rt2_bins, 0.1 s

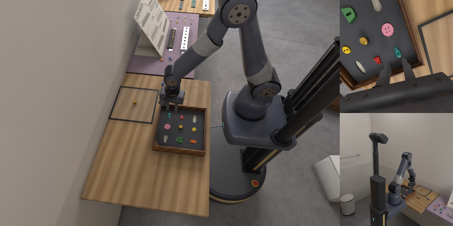R 432 27 76, 0 1 -100, 99 -13 0, 31. Base. Camera 382 596 871, 6 -56 -83, -99 -12 1

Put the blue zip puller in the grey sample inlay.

0 136 107 128 128 128 123 183 128 128 128
